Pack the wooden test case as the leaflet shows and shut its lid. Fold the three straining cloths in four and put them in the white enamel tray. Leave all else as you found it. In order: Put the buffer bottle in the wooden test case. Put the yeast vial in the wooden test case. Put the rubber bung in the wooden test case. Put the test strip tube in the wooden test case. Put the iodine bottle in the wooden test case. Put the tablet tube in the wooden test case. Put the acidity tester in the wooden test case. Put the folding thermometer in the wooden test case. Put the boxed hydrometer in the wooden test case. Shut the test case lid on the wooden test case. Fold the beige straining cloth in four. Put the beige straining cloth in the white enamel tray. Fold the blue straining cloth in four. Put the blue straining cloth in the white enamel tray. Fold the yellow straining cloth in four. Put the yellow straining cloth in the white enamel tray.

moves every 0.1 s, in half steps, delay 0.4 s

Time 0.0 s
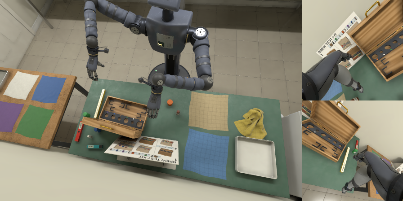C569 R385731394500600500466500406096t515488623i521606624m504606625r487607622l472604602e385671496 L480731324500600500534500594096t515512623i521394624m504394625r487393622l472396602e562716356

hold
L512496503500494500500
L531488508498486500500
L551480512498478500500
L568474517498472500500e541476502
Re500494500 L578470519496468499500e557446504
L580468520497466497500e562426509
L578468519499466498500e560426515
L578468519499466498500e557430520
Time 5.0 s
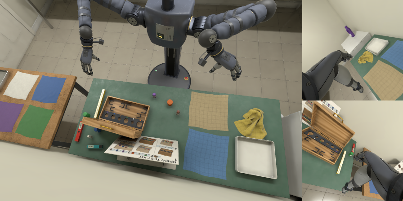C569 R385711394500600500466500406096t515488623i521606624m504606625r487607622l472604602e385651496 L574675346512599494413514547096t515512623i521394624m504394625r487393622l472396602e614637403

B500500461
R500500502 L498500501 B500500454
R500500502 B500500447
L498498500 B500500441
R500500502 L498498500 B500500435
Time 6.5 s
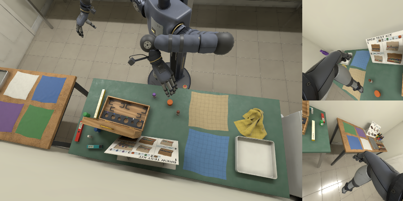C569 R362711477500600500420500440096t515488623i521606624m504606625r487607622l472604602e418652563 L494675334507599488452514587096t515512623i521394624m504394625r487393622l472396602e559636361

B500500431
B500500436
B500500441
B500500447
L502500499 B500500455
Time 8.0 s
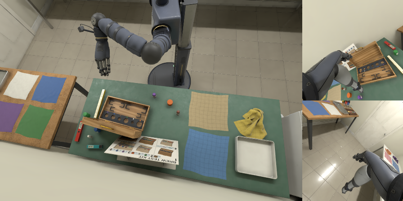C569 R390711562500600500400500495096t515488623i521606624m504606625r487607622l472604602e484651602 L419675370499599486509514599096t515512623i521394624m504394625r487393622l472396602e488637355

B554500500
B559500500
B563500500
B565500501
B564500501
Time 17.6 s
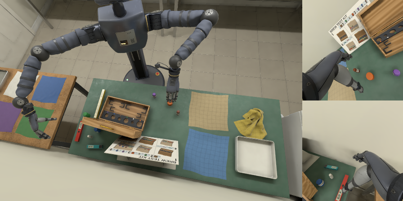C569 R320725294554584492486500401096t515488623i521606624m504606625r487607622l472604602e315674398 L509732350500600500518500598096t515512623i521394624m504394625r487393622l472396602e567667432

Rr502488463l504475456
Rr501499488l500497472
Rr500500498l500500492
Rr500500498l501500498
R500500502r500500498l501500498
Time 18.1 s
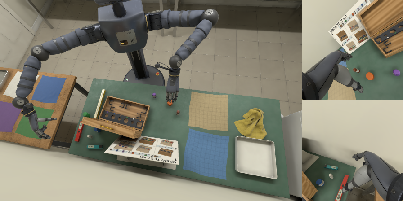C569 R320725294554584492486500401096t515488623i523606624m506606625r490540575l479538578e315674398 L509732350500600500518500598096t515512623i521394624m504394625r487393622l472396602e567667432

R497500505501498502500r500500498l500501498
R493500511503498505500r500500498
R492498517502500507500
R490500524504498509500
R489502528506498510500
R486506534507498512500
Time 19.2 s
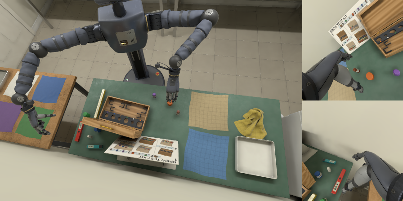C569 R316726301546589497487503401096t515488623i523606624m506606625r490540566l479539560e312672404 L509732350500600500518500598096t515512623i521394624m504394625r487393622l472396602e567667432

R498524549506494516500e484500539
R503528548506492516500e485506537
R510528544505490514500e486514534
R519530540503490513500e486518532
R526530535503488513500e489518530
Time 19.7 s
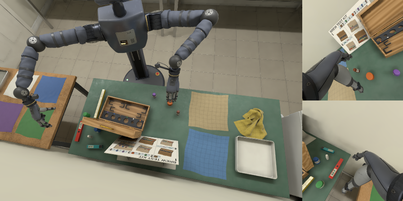C569 R312730315533594505491509401096t515488623i523606624m506606625r490540566l479539560e307671414 L509732350500600500518500598096t515512623i521394624m504394625r487393622l472396602e567667432

R534528531501486513500e489522526
R539526526500486510500e490526522
R545522519498486510500e492528517
R548518516496486509500e494530509
R551514510494484509500e496524509
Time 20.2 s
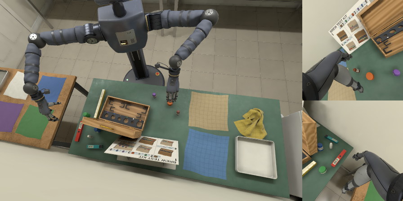C569 R315739326519598511498511401096t515488623i523606624m506606625r490540566l479539560e303674423 L508732350500600500518500598096t515512623i521394624m504394625r487393622l472396602e567667432

R550510506492484508500e497524505
R548506506492486506500e497522503
R547500503492488506500e498520500
R543500502493488504500e499518498
R535498500493490504500e499514496
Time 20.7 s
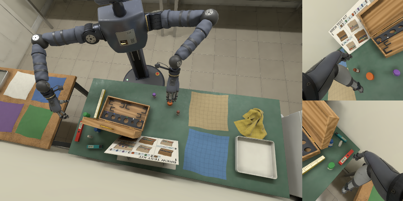C569 R327745331508599509511508401096t515488623i523606624m506606625r490540566l479539560e301681427 L508733350500600500518500598096t515512623i521394624m504394625r487393622l472396602e567667432

R527498500495492503500e500510498
R520498501496494501500e499506496
R512500501498496501500
hold
hold
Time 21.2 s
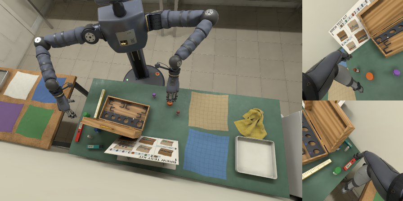C569 R339745332501600502523502403096t515488623i523606624m506606625r490540566l479539560e301687427 L509732350500600500518500598096t515512623i521394624m504394625r487393622l472396602e567667432

L500500502
R497500505 L497500503 B501500502
R492498515500502500500 L492500506 B504500505
R488498522 L489500512500502500500 B508500509
R488502526500502500500 L488500514 B511500512
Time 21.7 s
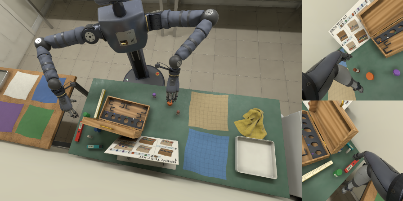C569 R342745332500600500526500403096t515488623i523606624m506606625r490540566l479539560e301688427 L509732350500600500518500598096t515512623i521394624m504394625r487393622l472396602e567667432

R484502531500502500500 L486500513500504500500 B512500515
R479500536500504500500e502452535 L482500514 B513500515
R476498539500504500500e504454534 L478500515500504500500 B512500515
R474498537500504500500 L477500511500506500500 B511500513
R474500531500506500500 L478500507 B509500510
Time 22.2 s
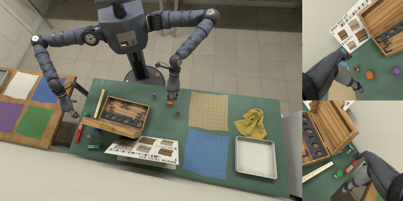C569 R344745331500600500527500404096t515488623i523606624m506606625r490540566l479539560e302680425 L510732351500600500516500599096t515512623i521394624m504394625r487393622l472396602e568667432

R478500523 L482500500500504500500 B506500506
R482500516500504500500 L485500494500504500500
R485500513 L487498495
R489500510500502500500 L490498498500502500500
R494498507 L495500497
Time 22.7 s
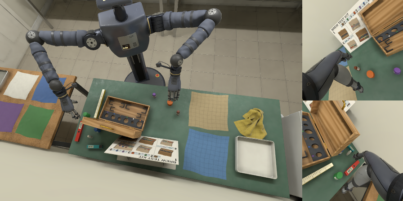C569 R345745330500600499527500404096t515488623i523606624m506606625r490540566l479539560e307667420 L511732351500600500515500599096t515512623i521394624m504394625r487393622l472396602e571667432

R498500501
hold
R500500500
hold
hold
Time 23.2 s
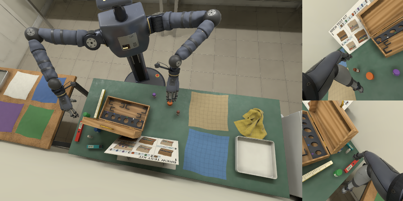C569 R342745332500600499526500403096t515488623i523606624m506606625r490540566l479539560e308663422 L508732350500600500517500598096t515512623i521394624m504394625r487393622l472396602e570666429

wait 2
R500498500 L500498500
Re501508504 Le499508504
Re502516509 Le499516506
Re503522511 Le498520508
Re503524513 Le498520508
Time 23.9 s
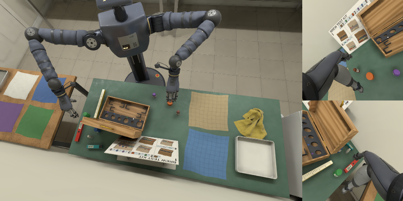C569 R342745332500600500526500403096t515488623i523606624m506606625r490540566l479539560e308663423 L509732350500600500517500598096t515512623i521394624m504394625r487393622l472396602e570666429

Re501526513 Le498522508
Re502528511 Le499522506
Re502526511 Le499522506
R500500500e502522509 L500500500e497518505
Re501516504 Le497512503
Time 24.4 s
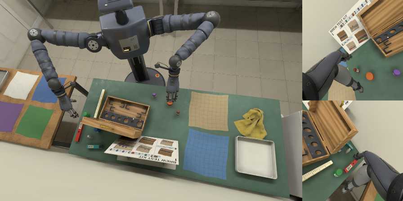C569 R342745332500600499526500403096t515488623i523606624m506606625r490540566l479539560e309667425 L508732350500600500517500598096t515512623i521394624m504394625r487393622l472396602e569670430

L500502500
hold
hold
hold
L500500500
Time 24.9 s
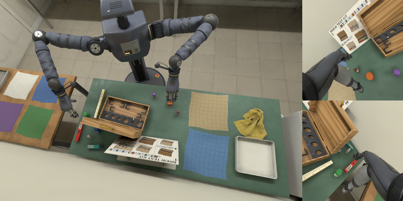C569 R342745332500600500526500403096t515488623i523606624m506606625r490540566l479539560e309674427 L509732350500600500517500598096t515512623i521394624m504394625r487393622l472396602e569675432

hold
R500506500t500507501i500489501m500492500
R502516499t500512501i500485501m500488500
R503528497t500512501i501487500m500488500
R505538495t500512500i501489500m500488500
R505546495t500513500i500495500m500488500
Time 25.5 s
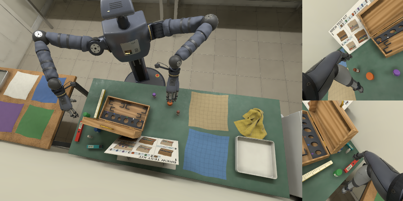C569 R342745332500600500526500403096t515488623i523605624m506606625r490540566l479539560e309674427 L508732350500600500517500598096t515512623i521394624m504394625r487393622l472396602e569675432

R505548495t500506500i500495500m500490500
R503546495t500505500i500496500m500495500
R505546495t500504500i500498500l500500499
R503546497t501516499i499492500m500494499r500501498l500500498
R500548498t500502500i500498500m500498500r500501500l501500500
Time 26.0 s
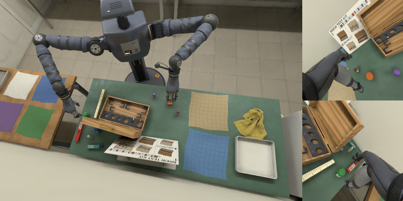C569 R343755331500600500526500403062t515508624i524586625m506585625r490540566l479539560e309676424 L508732350500600500517500598096t515512623i521394624m504394625r487393622l472396602e569675432

R500544500t500497500m501500500l500500501
R500540500i500503500r500500501l500500501
R500532500
R500524500m500501500
R502516500
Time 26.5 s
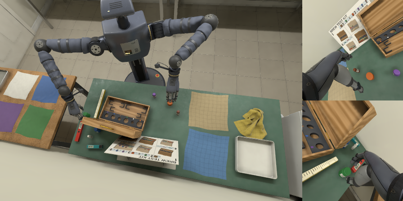C569 R344768330500600500526500403048t515517624i524579625m506579625r490540566l479539559e307682418 L508732350500600500517500598096t515512623i521394624m504394625r487393622l472396602e569675432

R500508500
hold
hold
hold
Rt500505500i500495500m500495500
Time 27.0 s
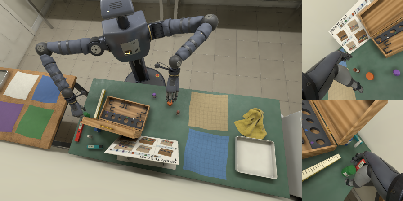C569 R344775330500600500526500403054t515512624i523581625m507581625r490540566l479539560e307687416 L508732350500600500517500598096t515512623i521394624m504394625r487393622l472396602e569675432

hold
Rt500505500i500495500m500495500
Rt500504500i500495500m500495500
Rt500504500i500495500m500495500
Rt500504500i500495500m500495500
Rt500504500i500495500m500495500
Rt500504500i500495500m500495500
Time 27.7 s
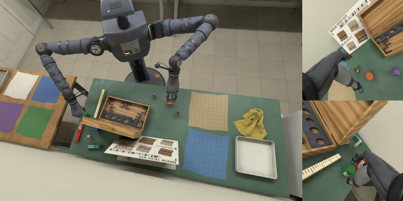C569 R344775330500600500526500403045t515517624i523577625m507576625r490540566l479539560e307687416 L508732350500600500517500598096t515512623i521394624m504394625r487393622l472396602e569675432

Rt499504500i500495500m500495500
Rt499501500i500494500m500495500
Rt500503499i500498499m500499499
Rt501509498i500498499m500498499r500500498l500500498
Rr500500497
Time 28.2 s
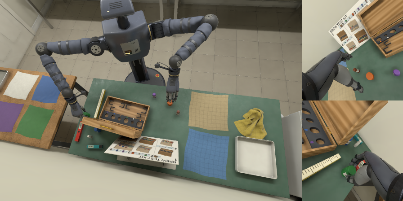C569 R344775330500600500526500403032t516522624i523569626m507568625r490540566l479539560e307687416 L508732350500600500517500598096t515512623i521394624m504394625r487393622l472396602e569675432

Ri500496499m500497499r500500497l501500497
Rr500500497l501501498
Ri499496499r500501498
Rl500501499
R500492500
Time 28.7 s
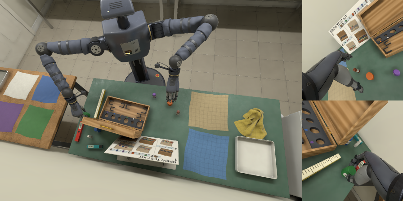C569 R344775330500600500526500403028t515524624i524567625m507567625r490540564l478539558e307687416 L508732350500600500517500598096t515512623i521394624m504394625r487393622l472396602e569675432

R500476500
R504456501
R507440504502500499500t501508498i499495499m499496499r500500499l500500499
R518440509502502499500t501510498r500500498
R537454515500506500500
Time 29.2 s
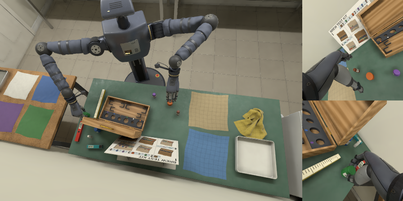C569 R344774330500600500526500403027t515525624i524566625m507566625r490541562l479540556e307686416 L508732350500600500517500598096t515512623i521394624m504394625r487393622l472396602e569675432

R553468519500508500500t501511498i500494499m500495499r499501498l500500498
R563478522500508500500t501513497i499493498m500494498
R569486519500508500500t501514497i499492498m500493498r500501498l500501498
R571490511500508500500t501515496i499491497m500492497
R572492499500506500500t501516496r500501498l500501499
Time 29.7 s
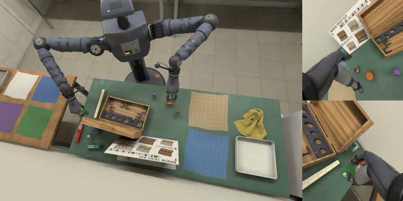C569 R350760332500600500523500403026t515526624i523566625m506566625r490541560l478540555e308680420 L508732350500600500517500598096t515512623i521394624m504394625r487393622l472396602e569675432

R573496489
R572498483500502498500
R571500480500504500500
R571502478502504500500
R574502477502504500500
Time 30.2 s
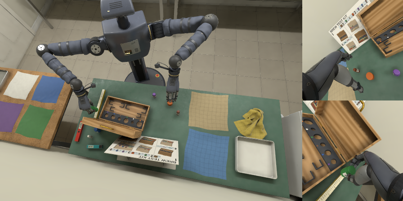C569 R369756335500600500516500401025t515526624i524565625m506565625r490543557l478542552e306689414 L509732350500600500517500598096t515512623i521394624m504394625r487393622l472396602e569675432

R574500477
R574500477500502500500
R574500477500502500500
R574500477500504500500
R574500477
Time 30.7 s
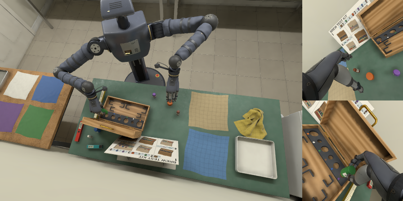C569 R389757329500600501513501401025t515526624i524565625m506565625r490543557l478542552e315724394 L508732350500600500517500598096t515512623i521394624m504394625r487393622l472396602e569675432

R574500477498502500500
R569504478498502500500
R565508479500504500500
R552518482
R532534485
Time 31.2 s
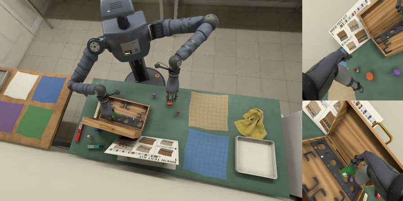C569 R410757322500600501510501401025t515526624i524565625m506565625r490543557l478542552e335739375 L508732350500600500517500598096t515512623i521394624m504394625r487393622l472396602e569675432

R515540491
R507536496t502517496m500491497r500500499l500500499
R503526497498500500500
hold
R500502500
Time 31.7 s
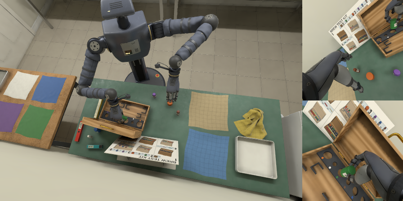C569 R423763317500600501508501400025t515526624i524565625m506565625r490543557l478542552e350744367 L509733350500600500517500598096t515512623i521394624m504394625r487393622l472396602e569675432

hold
hold
R500500500500500502500e497494495
R501504502497500505500
R501504502496500509500
R503506503496500509500
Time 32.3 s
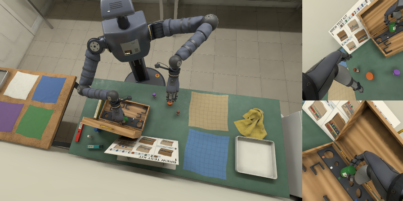C569 R424767316500600500508500400025t515526624i524565625m506565625r490543556l478542551e351746369 L509732350500600500517500598096t515512623i521394624m504394625r487393622l472396602e569675432

R502506500496500507500
R500508500
R500506500
R500506500
R500506500
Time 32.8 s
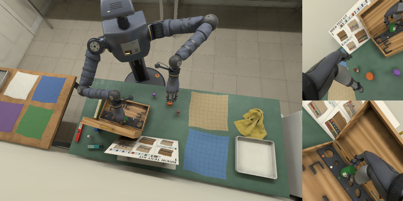C569 R424768317495600498508498400025t515526624i524565625m506565625r490543556l478542551e352746367 L509732350500600500517500598096t515512623i521394624m504394625r487393622l472396602e569676432

R500506502
R500506502
R500506500
R500506500
R500506500
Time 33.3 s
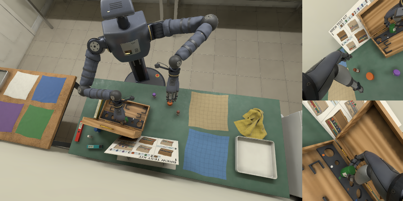C569 R424770317493600497509497400025t515526624i524565625m506565625r490543556l478542551e352746368 L508732350500600500517500598096t515512623i521394624m504394625r487393622l472396602e569676432

R500506500
R500506500
hold
R500502502
hold
